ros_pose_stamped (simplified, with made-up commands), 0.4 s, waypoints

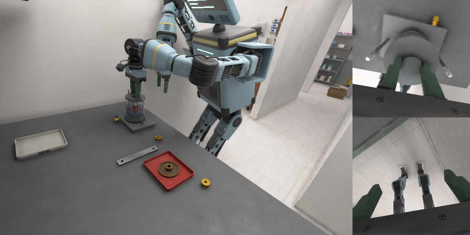R 359 -71 118, 0 0 -100, 0 -100 0, 110. L 563 116 157, 0 0 -100, 30 -95 0, 34. Base. Camera 737 904 461, -41 -79 -46, -91 40 12
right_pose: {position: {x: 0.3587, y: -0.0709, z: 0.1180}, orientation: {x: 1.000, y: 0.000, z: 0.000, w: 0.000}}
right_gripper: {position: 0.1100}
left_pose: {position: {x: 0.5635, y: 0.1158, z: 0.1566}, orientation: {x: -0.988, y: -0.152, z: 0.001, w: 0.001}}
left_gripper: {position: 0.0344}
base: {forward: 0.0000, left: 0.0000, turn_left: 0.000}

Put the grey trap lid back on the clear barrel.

right_pose: {position: {x: 0.3585, y: -0.0712, z: 0.1181}, orientation: {x: 1.000, y: 0.000, z: 0.000, w: 0.000}}
left_pose: {position: {x: 0.5633, y: 0.1169, z: 0.1484}, orientation: {x: -0.988, y: -0.151, z: 0.001, w: 0.001}}
left_gripper: {position: 0.0002}
base: {forward: 0.0001, left: 0.0002, turn_left: 0.000}
